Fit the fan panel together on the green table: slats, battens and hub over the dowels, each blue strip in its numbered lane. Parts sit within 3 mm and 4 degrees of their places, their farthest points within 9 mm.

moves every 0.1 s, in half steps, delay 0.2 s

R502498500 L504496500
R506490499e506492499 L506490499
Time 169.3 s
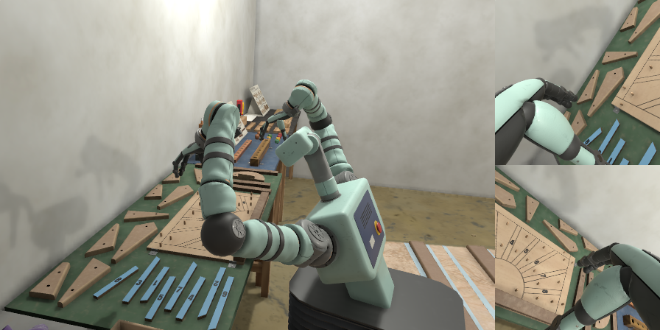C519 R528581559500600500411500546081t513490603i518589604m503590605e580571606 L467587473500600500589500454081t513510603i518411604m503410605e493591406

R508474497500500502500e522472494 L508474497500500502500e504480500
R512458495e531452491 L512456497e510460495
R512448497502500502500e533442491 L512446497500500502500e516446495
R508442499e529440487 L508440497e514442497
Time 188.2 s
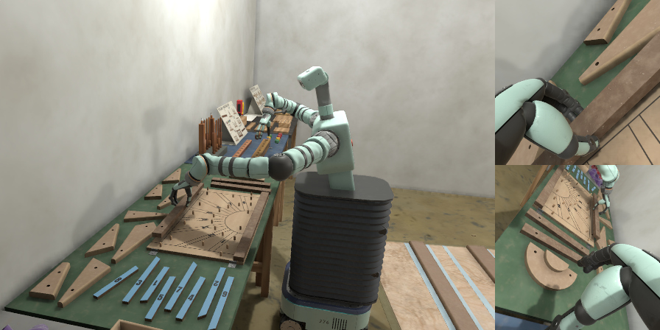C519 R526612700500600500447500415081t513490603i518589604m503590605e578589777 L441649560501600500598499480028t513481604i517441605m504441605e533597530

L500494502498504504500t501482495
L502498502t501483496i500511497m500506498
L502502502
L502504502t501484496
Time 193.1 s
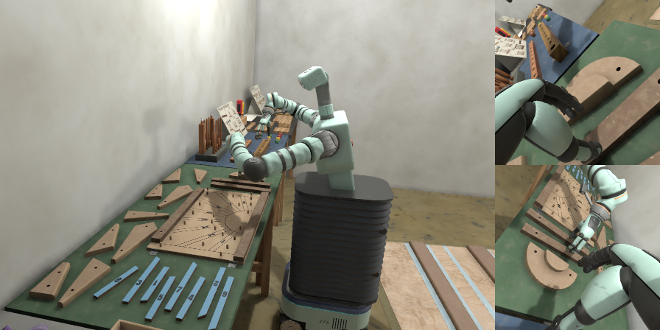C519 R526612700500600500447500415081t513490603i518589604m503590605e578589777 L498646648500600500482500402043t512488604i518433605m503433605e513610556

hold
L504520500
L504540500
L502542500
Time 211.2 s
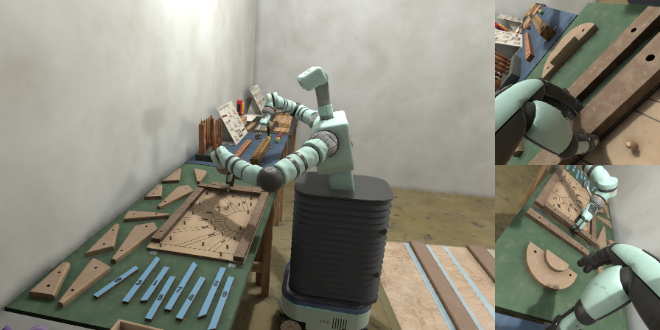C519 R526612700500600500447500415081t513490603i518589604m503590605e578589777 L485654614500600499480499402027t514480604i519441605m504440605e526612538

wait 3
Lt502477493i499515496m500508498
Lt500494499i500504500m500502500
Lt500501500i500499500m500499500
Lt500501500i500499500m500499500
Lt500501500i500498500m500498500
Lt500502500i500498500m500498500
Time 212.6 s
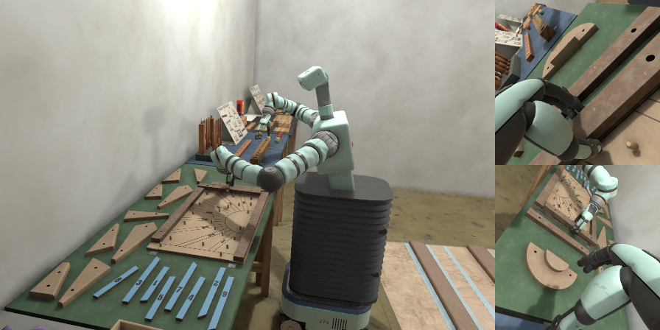C519 R526612700500600500447500415081t513490603i518589604m503590605e578589777 L485654614500600499480499402042t513488605i518434605m504433606e526612538

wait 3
L502492500
L504476500
L501464492496500500500
L498472472486500503500
L498486460478500504500
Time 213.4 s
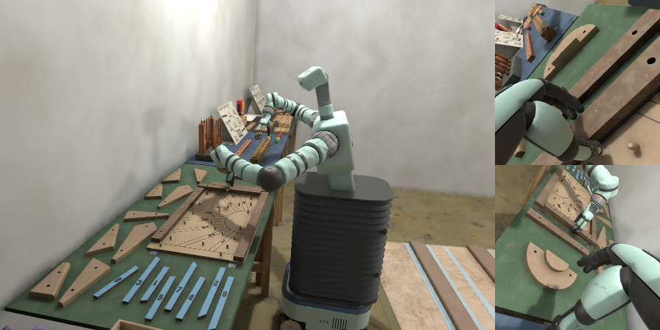C519 R526612700500600500447500415081t513490603i518589604m503590605e578589777 L485651614499600499480499402042t513488605i518434605m503434606e526609538

L500500474
L501510492496500500500
L502512500
L502512500
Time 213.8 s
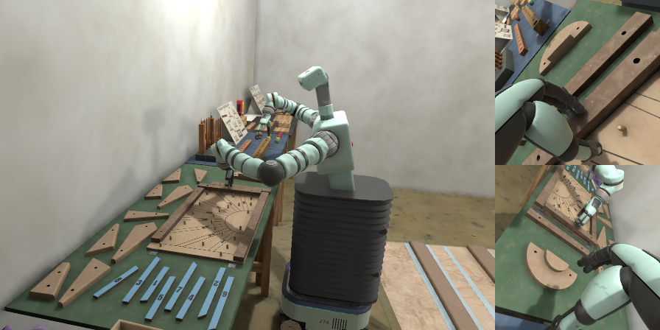C519 R526612700500600500447500415081t513490603i518589604m503590605e578589777 L484649608498599489480488403042t513488605i518434605m503434606e526606536

L502518498
L500520498
L500520500i500499500
L502522498
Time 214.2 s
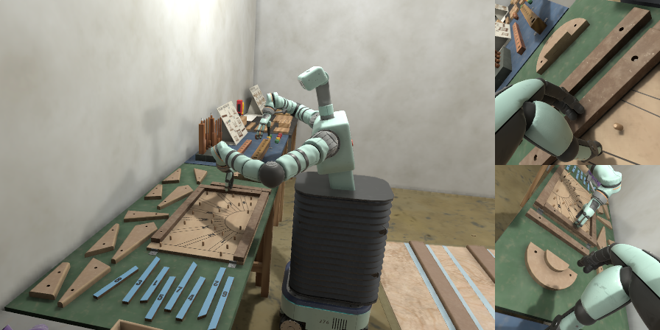C519 R526612700500600500447500415081t513490603i518589604m503590605e578589777 L484651608498599489481489403041t513488605i518435605m503434605e527607537

L500522496i500497501
Li500495501m500496501
hold
Li500494502m500495502
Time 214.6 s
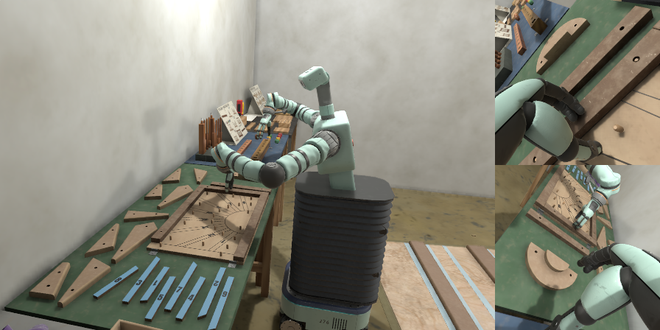C519 R527612700500600500447500415081t513490603i518589604m503590605e578589777 L485652609498599490481490402038t513488605i518438604m503437604e527608537

L502512496i500493502m500494502
L504484504
L510460525498502500500t500503500i500489501m501490501
L526452564502504502500t500506500i500491500m500492500
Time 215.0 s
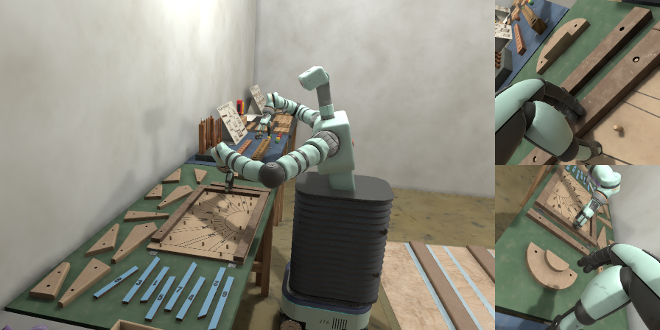C519 R526612700500600500447500415081t513490603i518589604m503590605e578589777 L485651608498599490480489402040t513488605i517436605m503435605e527608537

L541464595504506502500i500497500m500496500
L544482609506508499500
L542494611506508497500m500501500
L540498609508508497500
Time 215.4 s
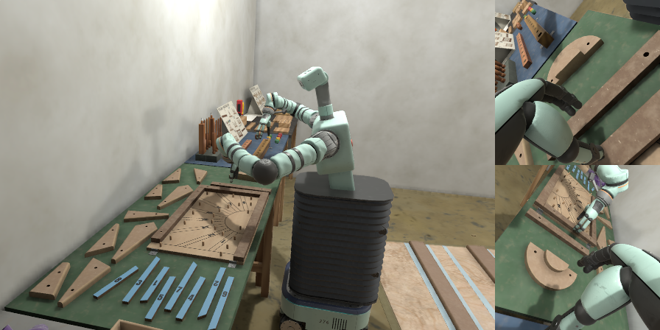C519 R526612700500600500447500415081t513490603i518589604m503590605e578589777 L490644624497600491477491403054t512493605i518426606m504426606e521606542

L542496609508508497500
L542492609508508499500
L541488603508506499500
L534488587506504497500
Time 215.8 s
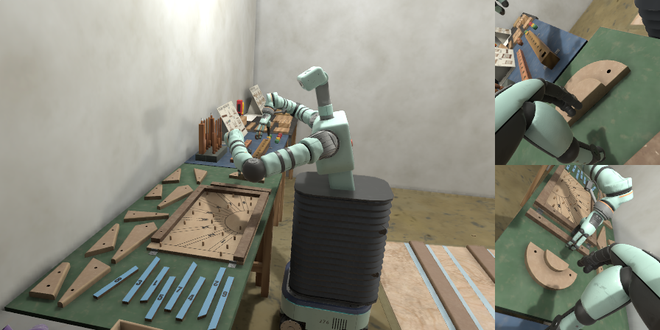C519 R526612700500600500447500415081t513490603i518589604m503590605e578589777 L499644649499600496471496404054t513494605i518427606m504427606e512611558

L524490562506504497500
L513492529
L505496506
hold
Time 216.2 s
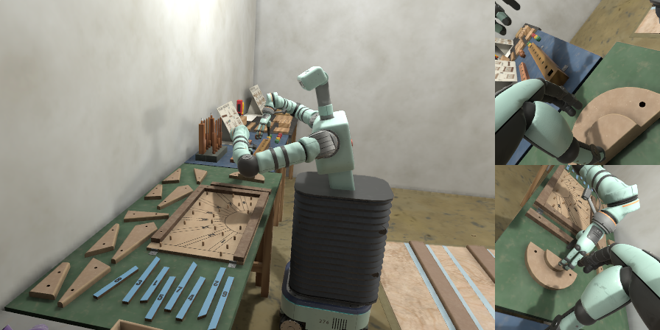C519 R526612700500600500447500415081t513490603i518589604m503590605e578589777 L506642666500600499467499406054t513494605i518427606m504427606e507612574

hold
hold
L502522498
L502544496500500502500
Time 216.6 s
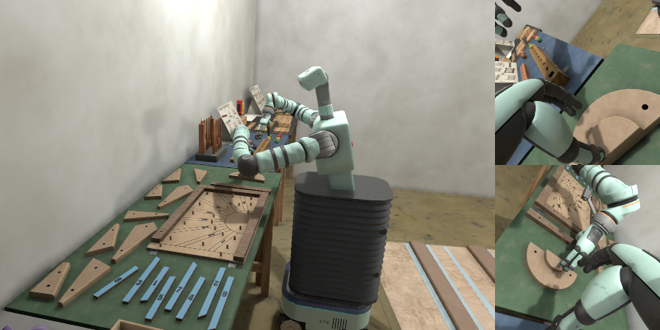C519 R526612700500600500447500415081t513490603i518589604m503590605e578589777 L506642666500600500467500405054t513494605i518427606m504427606e507612575

L500544496
L500534498t500498500m500503500
L502526498t500492500i500505500m500509500
L504516498t500490500i500509500m500505500
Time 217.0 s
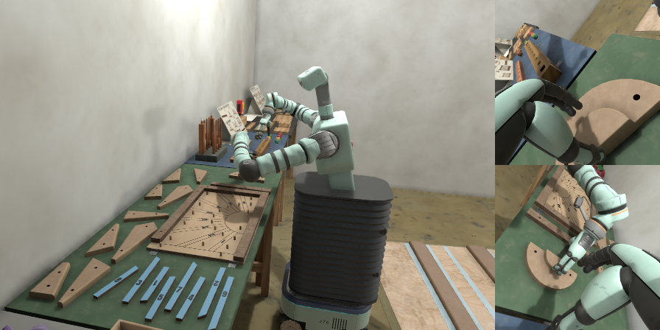C519 R526612700500600500447500415081t513490603i518589604m503590605e578589777 L506650666500600500467500405054t513494605i518427606m504427606e508617574

L502508500t500496499i500509499m500506499
L502500500t500501499i500503499m500504499
Lt500497499i500502499m500502499
Lt501486498i500506499m500503499
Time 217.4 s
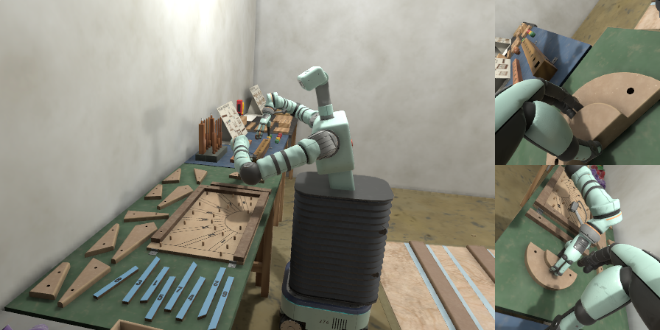C519 R526612700500600500447500415081t513490603i518589604m503590605e578589777 L506654666499600500467500406041t513488604i518434606m504434606e509620574

Lt502478496i500512498m500505498
L502494498t502477496i500513498m500507499
L502484498i499514498m500508499
L502468498m500509498
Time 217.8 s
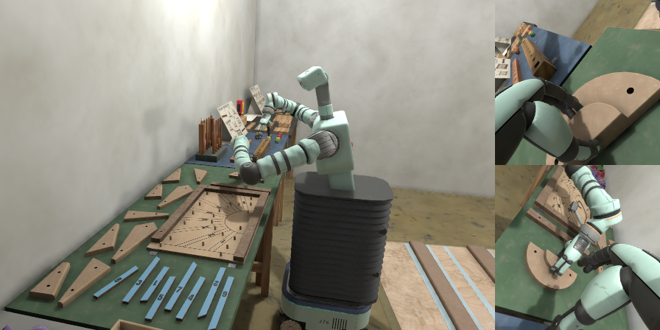C519 R526612700500600500447500415081t513490603i518589604m503590605e578589777 L506654666500600500467500405039t513486604i518435605m503435605e509620574

L499448490500496500500i499515497e493478495
L496436476500490500500t501479495
L489444443500476500500
L482460409500462500500
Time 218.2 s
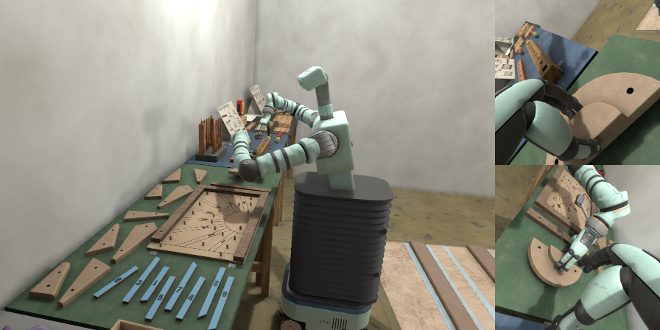C519 R526612700500600500447500415081t513490603i518589604m503590605e578589777 L505646664499600500470500405038t513486604i517435605m503435605e508617573

L480478391500456500500
L482492385500456500500
L484496385500456498500
L486498387500454498500
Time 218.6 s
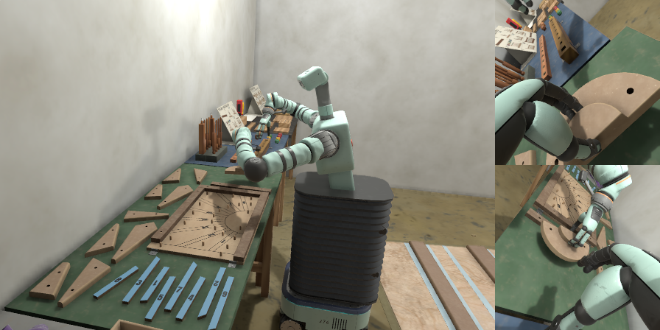C519 R526612700500600500447500415081t513490603i518589604m503590605e578589777 L501639645499600500498500400038t513486604i517435605m503435605e513609555

L490498386500454500500
L494498388500456500500t501480495i500513497m501508498
L497496394500458500500
L499496400498460500500
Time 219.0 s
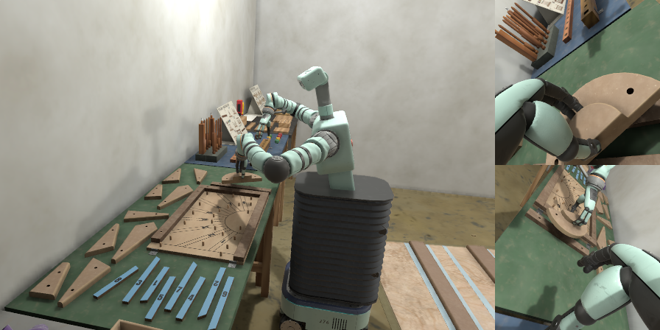C519 R526612700500600500447500415081t513490603i518589604m503590605e578589777 L498639619500600501532501405038t513486604i517435605m503435605e530600532

L500498408498462500500
L501496418498466500500t501478495i499514498
L503496423500468500500
L505496423500470500500
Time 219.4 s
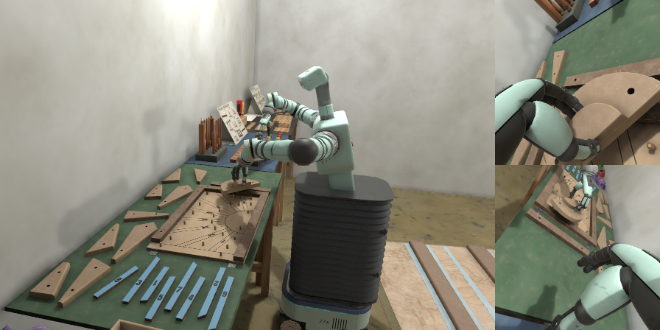C519 R526612700500600500447500415081t513490603i518589604m503590605e578589777 L497640596500600500561500421038t512486604i518435605m504435605e554574521

L509496421498468500500
L509494417498466500500t502480496i500513497
L512494409500462500500t502481496
L513496398500458500500m500507498
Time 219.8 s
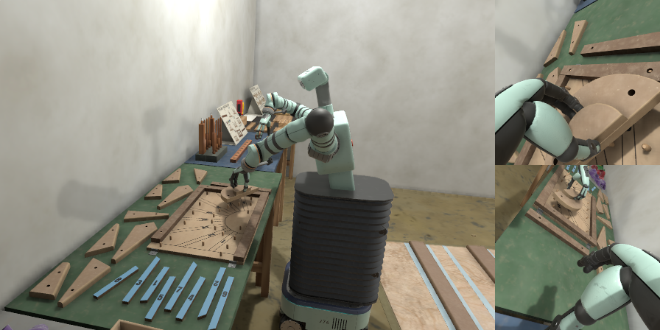C519 R526612700500600500447500415081t513490603i518589604m503590605e578589777 L498640580500600500577500436038t512486604i518435605m504435605e562557526

L516498392498454500500t502481496i499511498
L519504394498456500500i499512498
L517518416500464498500e475470538
L513528443500474500500e449480537
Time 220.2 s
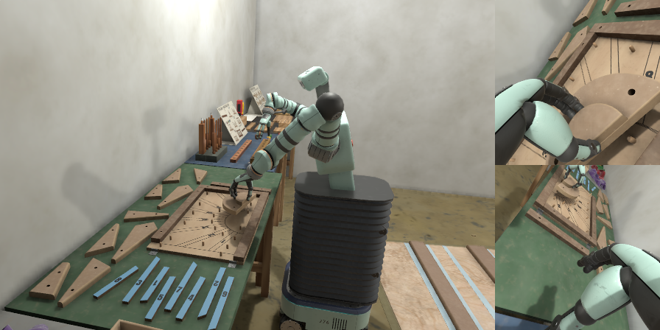C519 R526612700500600500447500415081t513490603i518589604m503590605e578589777 L501640558499600500593501464038t512486604i518435605m504435605e570544533

L507518471498486500500e462492521
L503502490t502480496e485498507
Le494500503
hold
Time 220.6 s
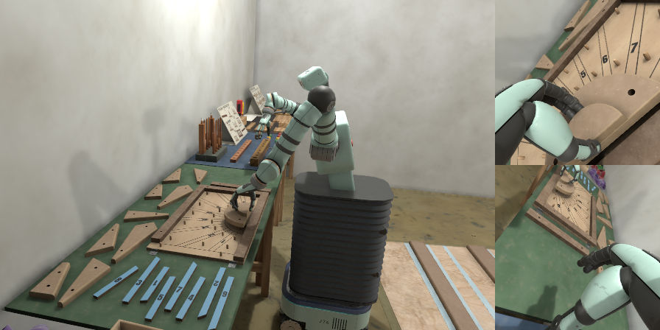C519 R526612700500600500447500415081t513490603i518589604m503590605e578589777 L502645547500600500598500480038t512486604i518435605m504435605e565540540

hold
L504494504
L505496506
L504498504
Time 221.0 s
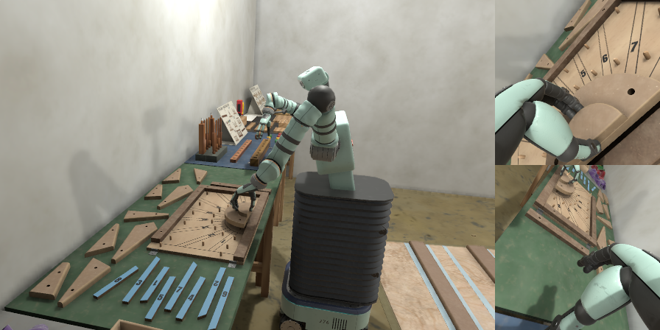C519 R526612700500600500447500415081t513490603i518589604m503590605e578589777 L502645547500600500598500480038t513486604i518435605m504435605e564540540

L504502502
L504504500
L502504500
L504508500
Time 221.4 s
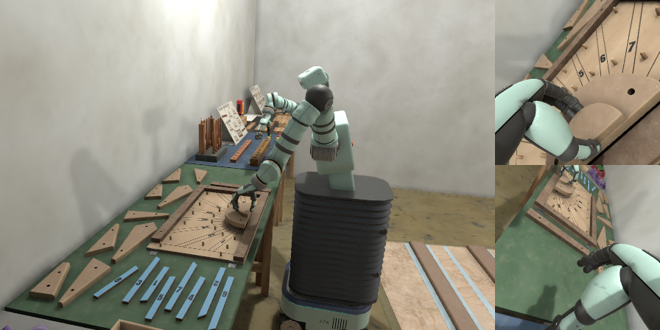C519 R526612700500600500447500415081t513490603i518589604m503590605e578589777 L503646548500600500598500480038t513486604i518435605m504435605e563539541

L504510500
L504506500
hold
Lt502479495i499514497m500508498
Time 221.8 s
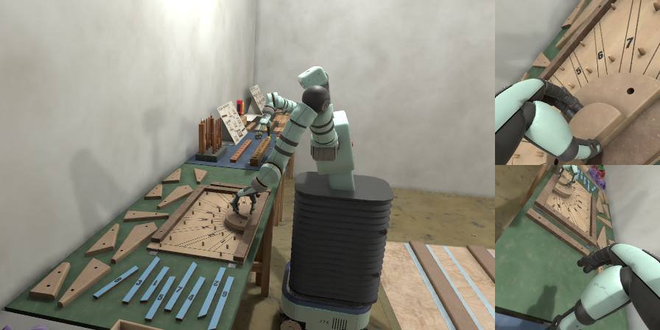C519 R526612700500600500447500415081t513490603i518589604m503590605e578589777 L503648548500600499598500480038t513486604i518435605m503435605e560540541

hold
Lt502484497i499511498m500506499
L504498500t501495500i500504500m500502500
L504494500t500501500i501500500m500499500
Lt500501500i501499500
Lt500502500i500498500m500498500
Lt500502500i500498500m500498500
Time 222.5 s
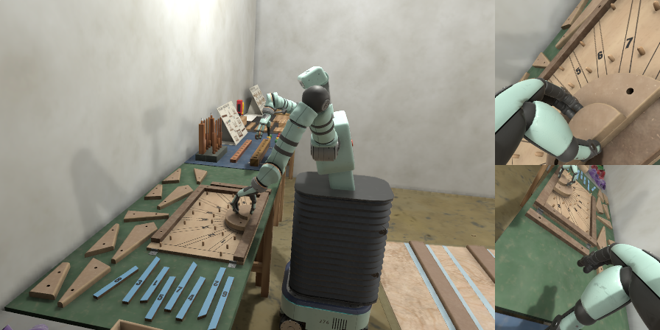C519 R526612700500600500447500415081t513490603i518589604m503590605e578589777 L503648548500600499598500480040t512487604i518434606m503434606e560540541

L502492500t500506500i500495500m501495500
L502482500
L508472499
L536476495i499500500m500499500
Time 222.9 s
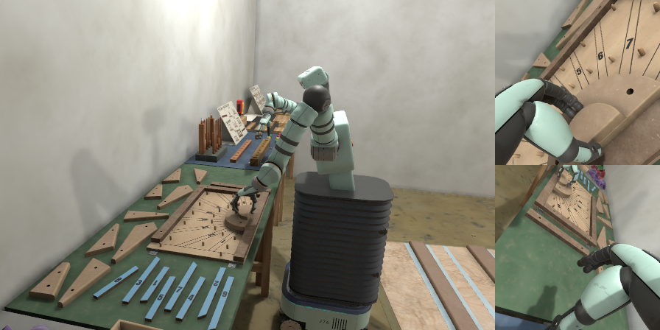C519 R526612700500600500447500415081t513490603i518589604m503590605e578589777 L503647548500600500598500480050t512492604i518429605m504429606e562539541

L560488493502500500500t501500500i500501500
L546500494
L518510496
L502512500
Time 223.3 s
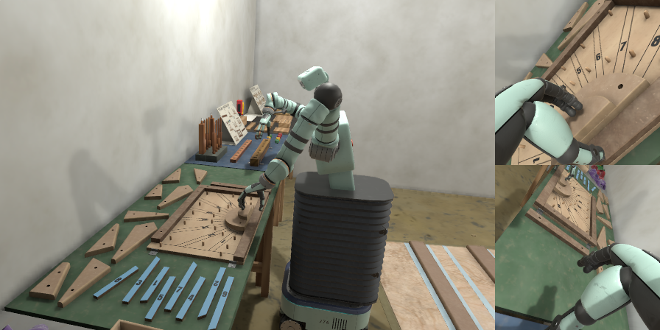C519 R526612700500600500447500415081t513490603i518589604m503590605e578589777 L512644546499600501598501480052t513493604i518429605m504428606e571537541

L500512500
L502514500
L504516500m500499501
L502520498
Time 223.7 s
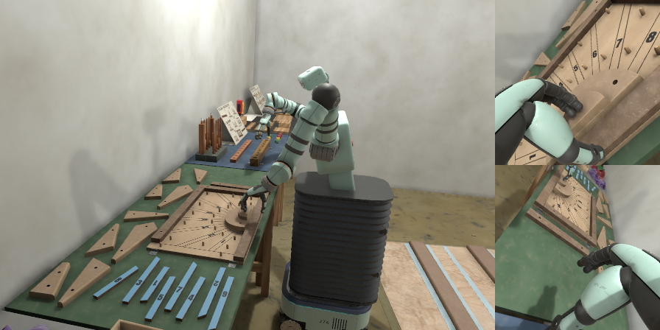C519 R526612700500600500447500415081t513490603i518589604m503590605e578589777 L512646547499600500598501480051t513493604i518429605m503429605e568538541

L502522498i500499500
L500520500m500497501
L502522498
L502522498i500496500m500495501
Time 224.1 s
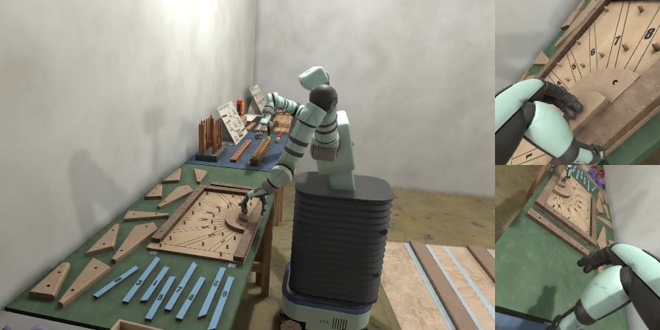C519 R526612700500600500447500415081t513490603i518589604m503590605e578589777 L512648547498600501598502480049t513493604i518431605m503431604e565539540

Li501496501
Li501495501m501497502
Lm501497502
R495498492t500502501i500498501m500497500 L500518496i502494501
R478512474500496500500t500508501i500492501m500492500 L490496495i502493501m501496502
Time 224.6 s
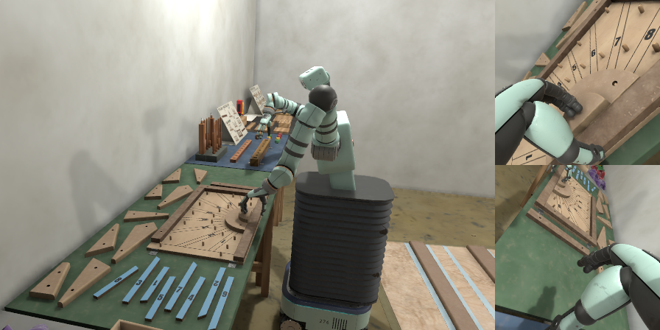C519 R527612700500600500447500415081t513490603i518589604m503590605e578590777 L512649547496600501598504481050t513493604i517432604m503429604e564540540

R456528454500492500500t500511501i500489501m500488500 L469474495499500492500t500502500i502490501m501494502
R442538433500488500500t500512500i500488500m500488500 L434470498499496494500t500507500i501491500m500491501
R443544419500486502500t500512500i500489500m500488500 L406476504498494498500t500508500i499495500m499495499
R446548410500486502500t500511500i500489500m500489500 L399486511498494500500i499499500
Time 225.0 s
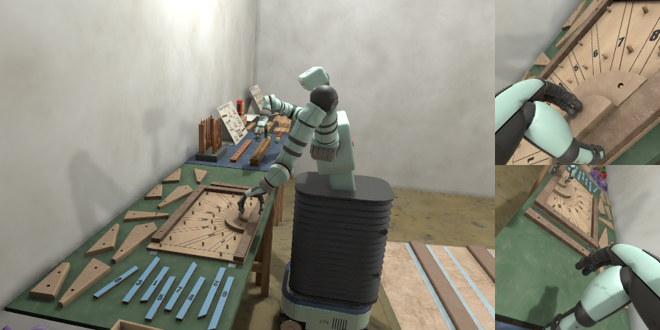C519 R521616695501600500450500414072t513497605i518581606m503582605e570594774 L508647546499600501598501480055t513493604i519425606m504426606e566539540

R449550406500486502500t500512500i500493500m500495500 L403492519500494500500
R455548400500486502500t500502500i500499500 L414494524500494502500t500501500
R461546397500488502500t500504500i500497500m500498500e436548409 L424496525500494502500
R468546394498488504500t501517497i500487498m500492499 L432496528500496502500
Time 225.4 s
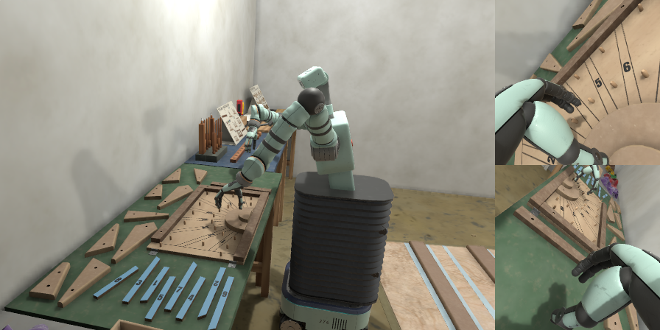C519 R508627676501600500459501409046t513510605i518568606m503569605e549604759 L487644549501600500599499485067t513500604i518421606m503421605e555542542

R476544392498488504500t499500500i500499500m500498500 L437494532500496504500
R482542391498488502500t500496500 L439496536500496502500
R488540393498488502500 L437496540500496502500
R494534408498490502500 L436496546502496502500e454530524
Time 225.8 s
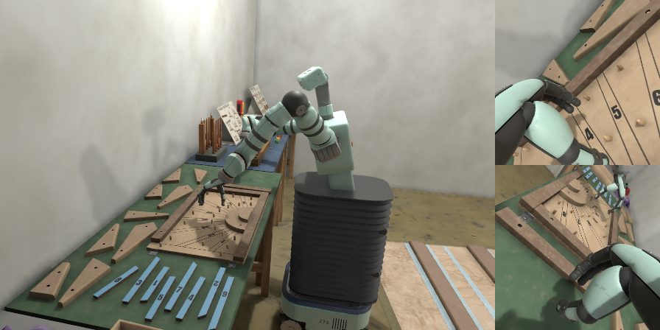C519 R500638653501600501468501405029t513521604i518561605m504565605e536612738 L470644555500600500599500489068t513501604i518421606m503421605e543545548

R500524430498492502500t500498500 L432496552500496502500e457540512
R503512462 L427496563500494502500e455552508
L424496573500494502500e453564508
L436496568500496502500e458566506
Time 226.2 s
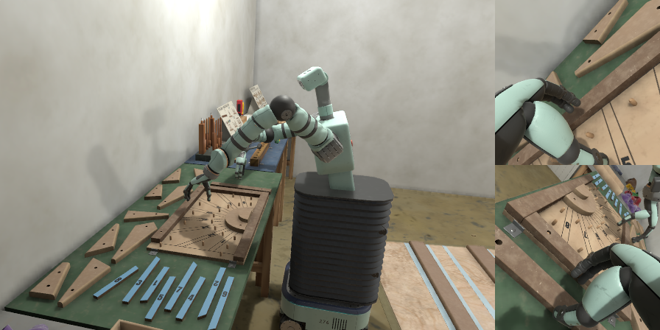C519 R498646631500600501477501403042t513512604i518567606m503567605e531616719 L453644566501600500600499493068t513501604i518421606m503421605e531554554

L453494554500496502500e470560501
L477494530e484538499
hold
L502496502
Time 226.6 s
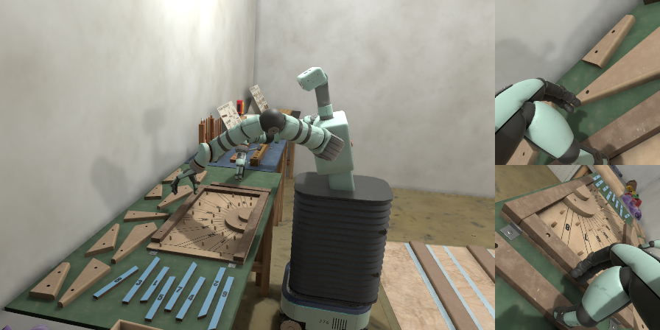C519 R498646631500600500476500403042t513512604i518567606m503567605e531617719 L441644579501600500600499496068t513501604i518421606m503421605e525564554

hold
hold
hold
hold
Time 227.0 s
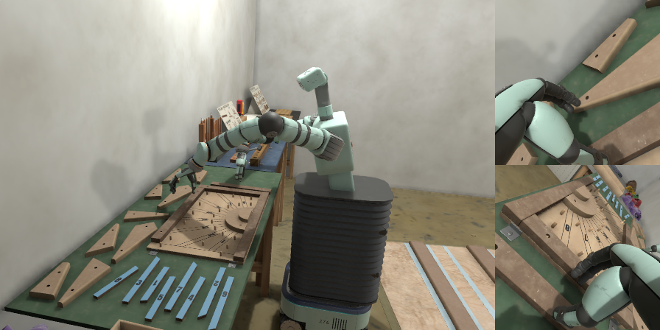C519 R498646631500600500476500403042t513512604i518567606m503567605e531617719 L440644579500600500600500497068t513501604i518421606m503421605e525565554

L504496502
L506494503
hold
hold
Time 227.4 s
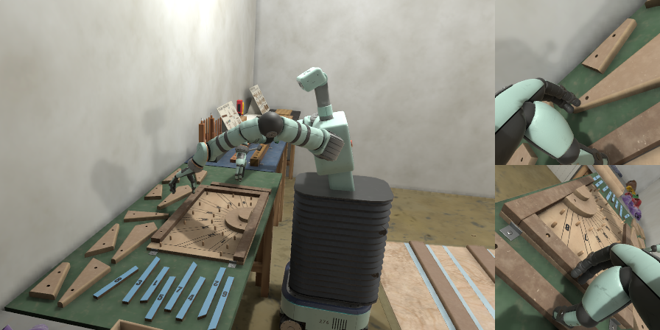C519 R498646631500600500476500403042t513512604i518567606m503567605e531617719 L440644580500600500600500496068t513501604i518421606m503421605e525565554

hold
R502520502
R502542502
R502544502
R502536502500502500500t500503500i500497500m500497500
